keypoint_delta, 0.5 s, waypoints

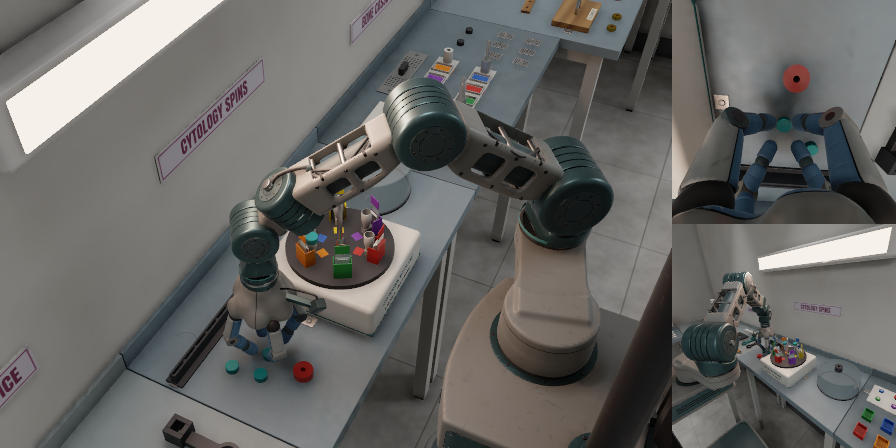R -126 1013 765, 0 100 0, -92 0 -40, 35, tips 0 -27 158, 27 0 157, 0 27 157, -27 0 157. Base. Camera 1055, -1 69 72, 100 1 0

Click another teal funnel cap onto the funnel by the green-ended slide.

R501522500496499498504499502t500500499i500500500m500499500r500500500 B500500500
